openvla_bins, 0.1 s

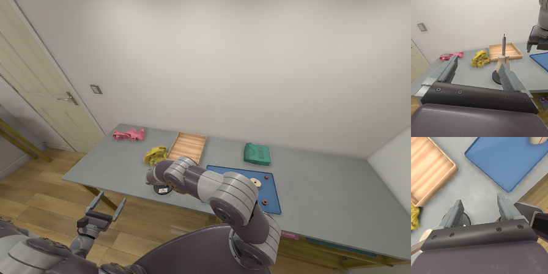R -140 249 809, 42 31 85, 68 51 -53, 77. L -432 284 643, 13 -63 77, 92 36 14, 94. Base. Head -18 43. Camera 916, 0 -72 -69

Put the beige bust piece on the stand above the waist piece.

133 128 129 128 131 129 208 128 128 128 128 128 128 255 128 128 128 128 128
